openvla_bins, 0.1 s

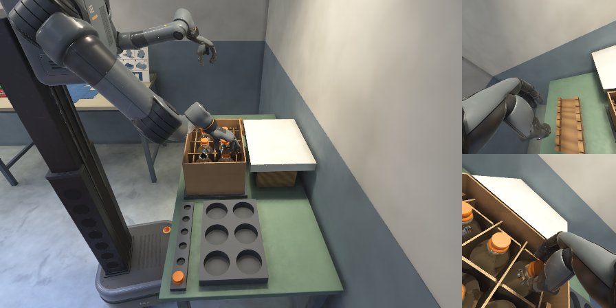R -23 -12 1055, 1 81 59, 100 -4 4, 43, tips 17 18 124, 26 76 125, 6 77 125, -13 40 66. L -121 -465 1224, -1 79 61, -79 37 -48, 44, tips 17 -16 124, 26 -77 124, 6 -77 125, -13 -40 66. Base. Camera 832, 1 -79 -61

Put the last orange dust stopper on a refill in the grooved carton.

127 123 118 130 129 130 151 128 127 128 128 129 128 128 129 128 128 128 128 128 128 128 128 128 128 119 128 128 128 128 128 128 128 128 128 128 128 128 128 128 128
